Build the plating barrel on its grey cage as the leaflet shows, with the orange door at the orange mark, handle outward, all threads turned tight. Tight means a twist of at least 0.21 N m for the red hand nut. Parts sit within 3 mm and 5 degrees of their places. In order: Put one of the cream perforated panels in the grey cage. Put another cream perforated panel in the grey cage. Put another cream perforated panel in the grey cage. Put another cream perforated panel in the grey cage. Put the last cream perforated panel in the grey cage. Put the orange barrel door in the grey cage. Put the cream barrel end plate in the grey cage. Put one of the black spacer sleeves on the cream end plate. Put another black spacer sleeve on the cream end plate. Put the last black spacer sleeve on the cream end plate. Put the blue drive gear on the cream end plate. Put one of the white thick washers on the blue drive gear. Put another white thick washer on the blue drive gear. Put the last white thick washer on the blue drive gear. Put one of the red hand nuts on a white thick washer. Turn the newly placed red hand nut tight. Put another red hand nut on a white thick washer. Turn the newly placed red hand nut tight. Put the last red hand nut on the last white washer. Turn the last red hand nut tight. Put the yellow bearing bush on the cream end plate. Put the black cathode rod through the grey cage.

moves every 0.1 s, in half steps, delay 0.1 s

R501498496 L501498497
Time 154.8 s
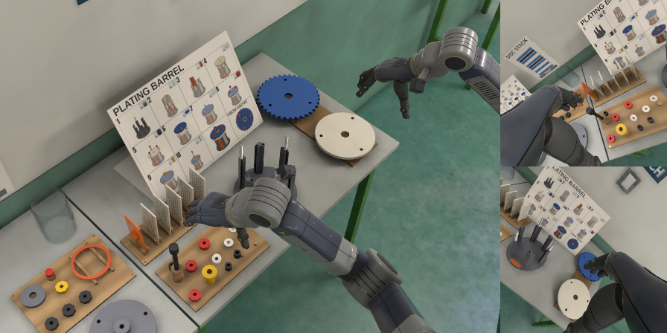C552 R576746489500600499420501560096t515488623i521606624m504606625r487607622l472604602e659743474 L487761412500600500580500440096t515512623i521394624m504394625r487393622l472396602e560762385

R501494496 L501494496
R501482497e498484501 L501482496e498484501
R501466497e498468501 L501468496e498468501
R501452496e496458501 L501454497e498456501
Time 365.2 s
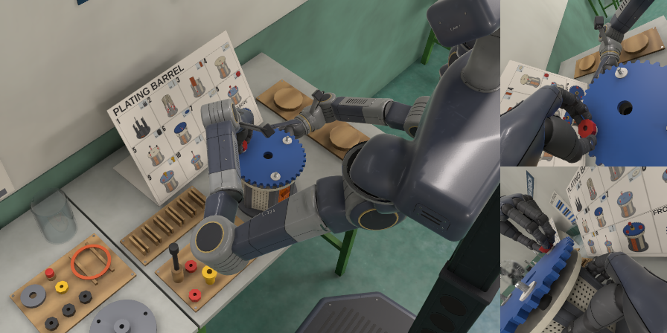C552 R516811500476514404403500525087t515493624i521594626m504594626r487594622l472591608e612775503 L496787491500600499470499405022t516472624i524436625m506435625r491460559l479461553e488742391

L500498500499600498500r499499499l500499499
L502498499499602498500t499480494i498509497m499510496r499499499e494462595
L502500499500602500500l500499499
L502498499500602500500
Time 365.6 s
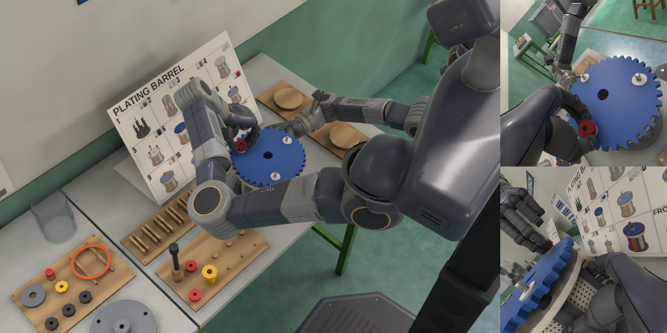C552 R516811500476513404403500525087t515493624i521594626m504594626r488594621l472591608e612775503 L496787491500600500409500459022t516472624i524435625m506435625r490458557l479459552e486737407

L502498499500602500500t500479493i499510497m500511496r500499499l500499499e523454614
L502498499500600500500
L502498499498600501500t500478493i498511497r500499499
L504498499498586501500t500487497i499506499m500507498
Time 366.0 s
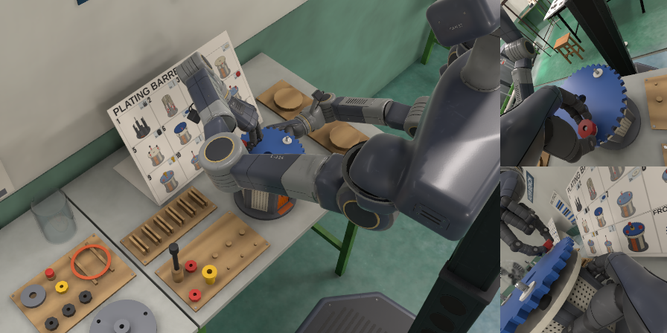C552 R516811500476513404403500525087t515493624i521594626m504594626r488594621l472591608e612775503 L495787491500600501405500532022t516472624i524436625m506435625r490458556l478458551e490728428

L504498499498552501500t500499500i500501500m500501500r500501500
L504498499498522501500t500501500i500499500m500499500
Lt500502500i500497500m500497500
L503498497500502500500t500503500i500496500m500496500
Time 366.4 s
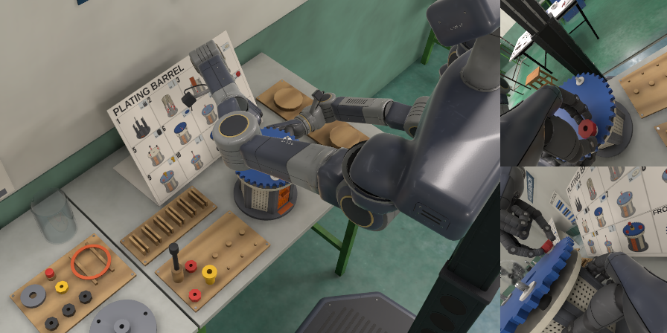C552 R516811500476513404403500525087t515493624i521594626m504594626r488594621l472591608e612775503 L495787492500600500421500561025t516474624i524434625m506434625r490458556l478458551e496724439

hold
Lt500503500
L503500497500484500500t499502500i500499500m500498500r500500503l500501501
L501500497500446500500i500498500r500501503l501502505e477510463
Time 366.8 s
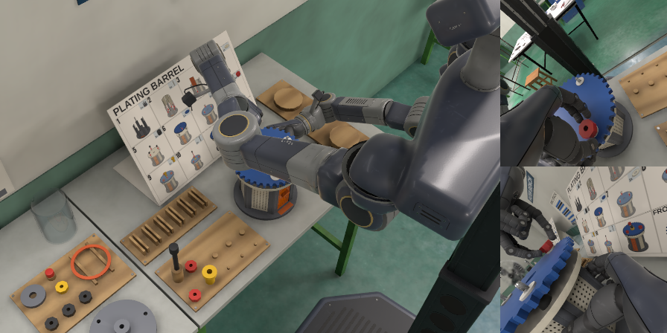C552 R516811500476513404403500525087t515493624i521594626m504594626r488594621l472591608e612775503 L496787492500600500421500561032t516477624i524431625m506430625r490459556l478458551e496724440

L501500496500414500500r500501507l500502504
L501498496500400500500l501502506
L503498495500398500500e466538398
L503498497502398499500r500500502l501500504
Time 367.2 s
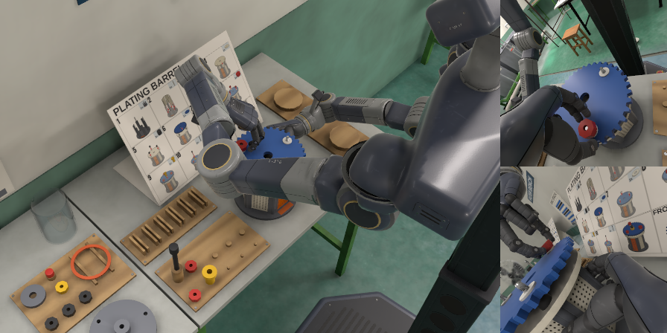C552 R516811500476513404403500525087t515493624i521594626m504594626r488594621l472591608e612775503 L496787492499600500400499502035t515478624i524429625m506429625r490460563l479461556e489730426

L503498497502398499500r500500502l500500502e486538395
L502498499502398499500r500500502
L502498499502400499500r500500502l500500501
L504498499502402499500e508524422
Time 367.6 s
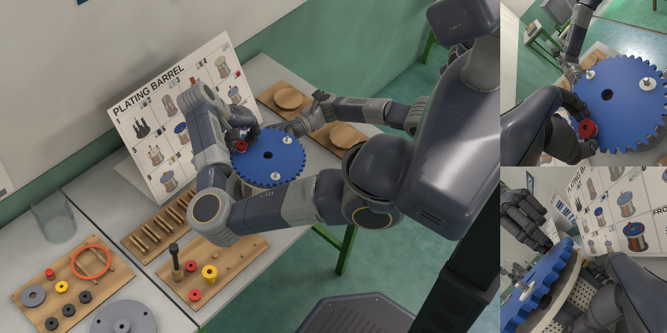C552 R516811500476513404403500525087t515493624i521594626m504594626r488594621l472591608e612775503 L496787492499600500427499432035t515478624i524429625m506428625r490460565l479461559e486738403

L504498499500404500500e518532439
L504498499500406500500e527542461
L502498499502408499500
L502500499500408500500
